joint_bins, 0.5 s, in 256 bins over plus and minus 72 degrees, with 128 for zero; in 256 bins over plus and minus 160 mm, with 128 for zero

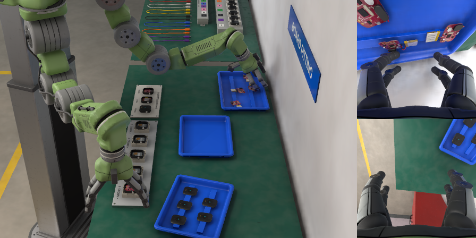R joints 40 15 72 31 106 164 37, 465 -518 989, 0 0 -100, 87 49 0, 126, tips 18 -74 147, 18 74 147, -18 74 147, -18 -74 147. L joints 30 18 12 80 149 89 51, 595 522 835, 44 36 -82, -35 91 21, 69, tips 18 43 145, 18 -42 145, -18 -43 145, -18 43 145. Torso joints 677. Base. Camera 973 -1352 1883, -31 77 -55, 93 37 0

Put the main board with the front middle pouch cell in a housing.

128 128 128 128 128 128 128 255 128 128 128 128 128 128 128 128 128 128 128 128 129 123 130 133 127 130 126 141 128 128 128 128 128 128 128 128 128 128 128 128 128 128 128 128
